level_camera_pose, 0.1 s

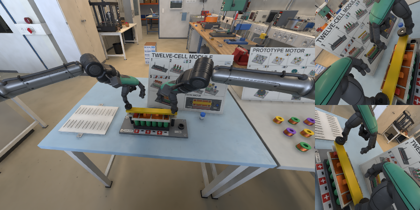R 36 323 365, -3 100 7, -57 -7 82, 67, tips 17 2 124, 24 83 125, 6 83 125, -10 40 66, -21 39 59. L -107 322 405, 4 100 5, -72 6 -69, 59, tips 9 -9 124, 24 -83 125, 6 -83 125, -10 -40 66, -21 -39 60. Base. Head 6 35. Camera 453, -1 67 75, 100 1 0
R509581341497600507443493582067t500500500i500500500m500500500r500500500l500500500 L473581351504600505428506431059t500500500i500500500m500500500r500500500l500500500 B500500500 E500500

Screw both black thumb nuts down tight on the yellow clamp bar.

R508581345497600507443493582054t498513500l500501499 L477581350504600505428506431052t508492500r500500499 E500499
